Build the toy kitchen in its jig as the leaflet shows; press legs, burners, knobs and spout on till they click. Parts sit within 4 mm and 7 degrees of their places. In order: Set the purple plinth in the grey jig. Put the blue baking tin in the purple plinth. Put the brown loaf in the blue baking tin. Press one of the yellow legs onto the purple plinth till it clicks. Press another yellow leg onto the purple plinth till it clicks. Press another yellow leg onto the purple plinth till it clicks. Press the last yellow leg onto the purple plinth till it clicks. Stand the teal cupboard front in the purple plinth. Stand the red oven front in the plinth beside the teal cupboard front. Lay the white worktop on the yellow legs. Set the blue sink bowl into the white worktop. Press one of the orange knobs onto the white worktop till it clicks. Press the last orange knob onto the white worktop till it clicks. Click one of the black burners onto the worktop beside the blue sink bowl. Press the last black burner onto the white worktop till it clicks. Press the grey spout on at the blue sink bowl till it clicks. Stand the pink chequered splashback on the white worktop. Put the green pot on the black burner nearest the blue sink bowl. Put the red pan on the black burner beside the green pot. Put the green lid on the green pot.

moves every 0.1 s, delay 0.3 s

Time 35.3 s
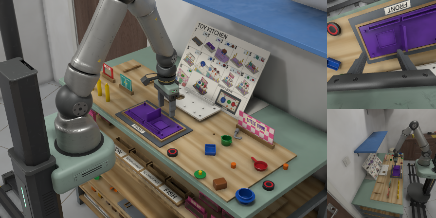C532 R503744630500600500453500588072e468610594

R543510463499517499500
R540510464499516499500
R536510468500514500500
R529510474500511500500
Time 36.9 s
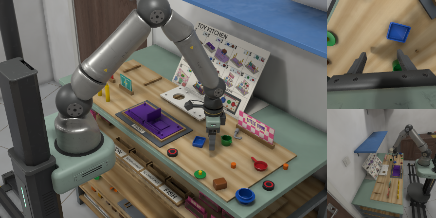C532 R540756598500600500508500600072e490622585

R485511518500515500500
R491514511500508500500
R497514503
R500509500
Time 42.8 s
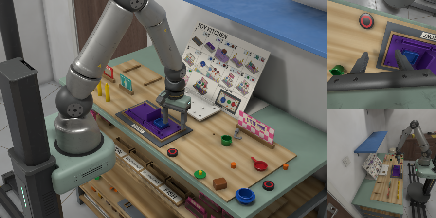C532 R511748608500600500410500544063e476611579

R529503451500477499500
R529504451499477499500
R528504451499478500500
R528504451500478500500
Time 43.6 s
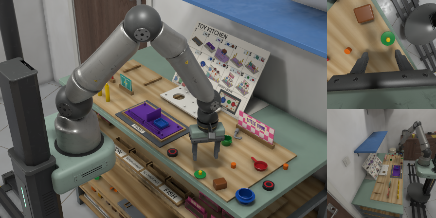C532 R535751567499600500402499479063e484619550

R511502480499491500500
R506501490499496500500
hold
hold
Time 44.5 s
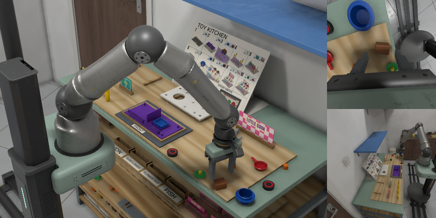C532 R545752549500600500412499453063e486627534

R499518501500511499500
R499517500500508500500
R500513500
R500507500
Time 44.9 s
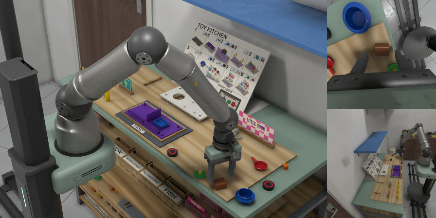C532 R545757549500600500407501464063e489629535

hold
hold
R500500500500500500460
R500500500500500500460
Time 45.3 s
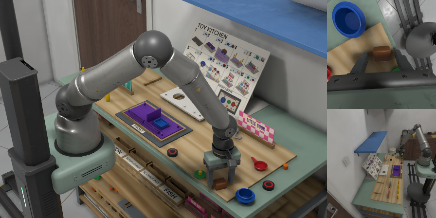C532 R545762549500600500405500469063e492631535

R500500500500500500460
R500500500500500500490
R500500500500500500490
R500500500500500500490
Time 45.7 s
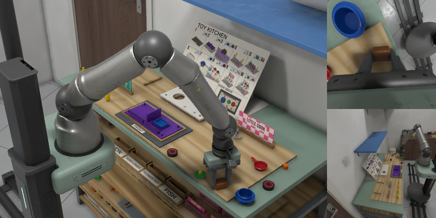C532 R545762549500600500405500469040e491631535

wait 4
R499491501
R498481504500501500500
R491477514500506500500
R485478527500511500500
R478484539500516500500
R473491547500519501500
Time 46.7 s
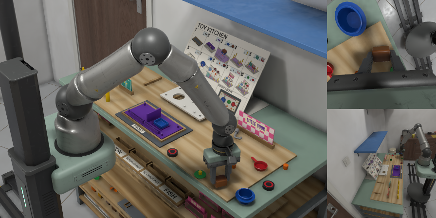C532 R544756551501600500404501471040e488626538

R471495550500519501500
R471497550500520500500
R471497550500520500500
R472497549500520501500
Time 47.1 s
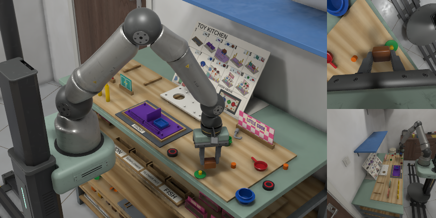C532 R533750569500600500400500496040e483617553

R472497549501520501500
R472497550501520500500
R471498550500520500500
R471498549500520500500
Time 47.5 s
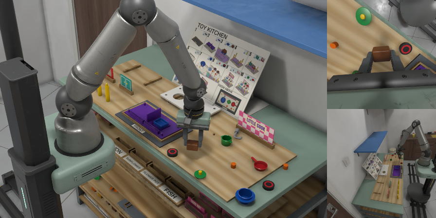C532 R520749591500600500404500527040e479612570

R472497549500520500500
R472497549500519501500e488499528
R474500545501518501500
R478503538501516500500
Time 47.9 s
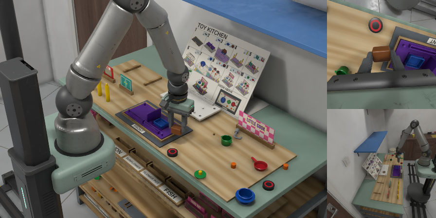C532 R507748613501600500417501555040e472610586

R485508526500510500500
R493511514500505500500
R497508505
hold
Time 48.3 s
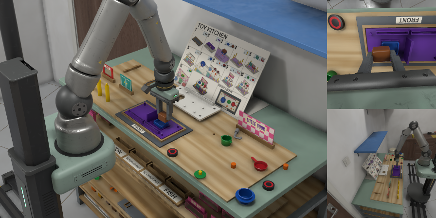C532 R497748631500600500433500575040e469611597

hold
hold
R501504500500501500500
R501508500
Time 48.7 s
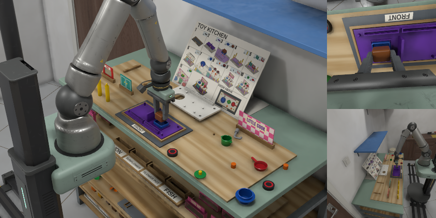C532 R495751634500600500436500576040e470612599

R501509500
R500509500
R500508500
R500508500
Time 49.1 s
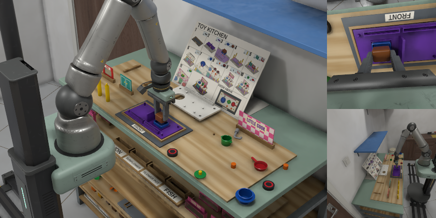C532 R496753634500600500436500577040e471614601

R500505500
hold
hold
R500500500500500500514
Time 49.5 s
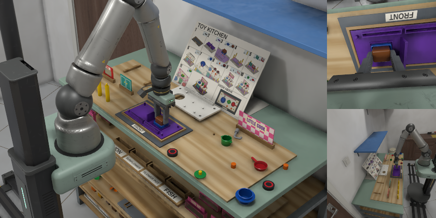C532 R496757633500600500436500577040e473616603

hold
hold
hold
R500499500
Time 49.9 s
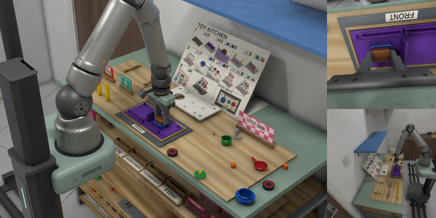C532 R496757634500600500436500577054e473616603

R500492500
R499483501500500500490
R494471505
R487464511
R475469522
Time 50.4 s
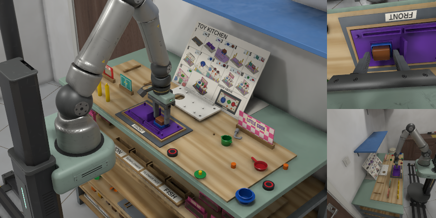C532 R495753634500600500436500577044e471613601

R465480533
R460487538
R458491539
R457493539501500501500
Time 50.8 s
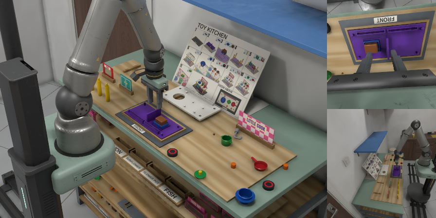C532 R487741641500600500436500577044e461608597

R457493539
R458492538
R458493539
R458494539e491507520
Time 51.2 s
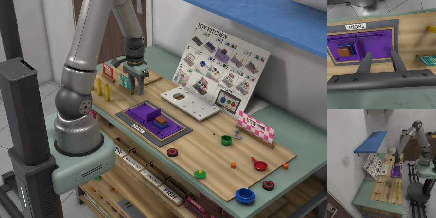C532 R466736660500600500436500577044e451607605

R459494538
R464497534
R469501528
R482508517
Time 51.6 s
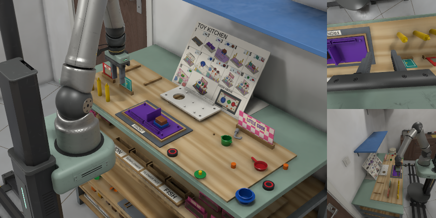C532 R447733677500600500436500577044e446610614

R493513507
R498509502
hold
R500500500
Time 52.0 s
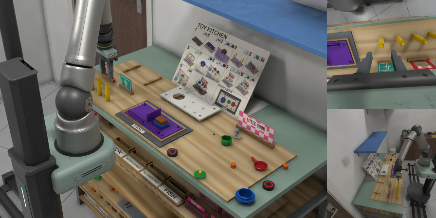C532 R438735685500600500436500577044e443613620

hold
R500502500500500500496
R500507498
R500513497
R500520497
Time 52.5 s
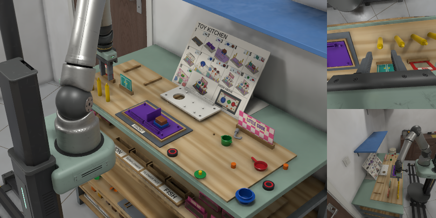C532 R438737686500600501436499577043e443614622

R500525498
R500525499
R500523499
R500520500
